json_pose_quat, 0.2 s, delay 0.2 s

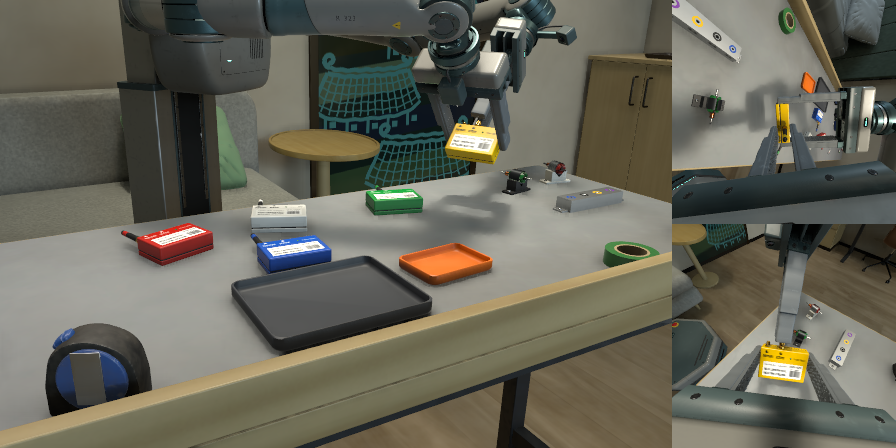R 761 -254 909, 6 65 -76, 99 -11 -1, 79. L 757 -219 935, -10 -75 -65, 4 -66 75, 22. Camera 992 -1201 1095, -43 84 -34, 89 46 0
{"right": {"position": [0.761, -0.254, 0.909], "rotation": [0.236, -0.700, -0.625, -0.253], "gripper": 0.079}, "left": {"position": [0.757, -0.219, 0.935], "rotation": [0.414, 0.909, -0.001, -0.053], "gripper": 0.022}}

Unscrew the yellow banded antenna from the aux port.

{"right": {"gripper": 0.065}, "left": {"position": [0.757, -0.220, 0.936], "rotation": [0.416, 0.893, -0.173, 0.026], "gripper": 0.000}}
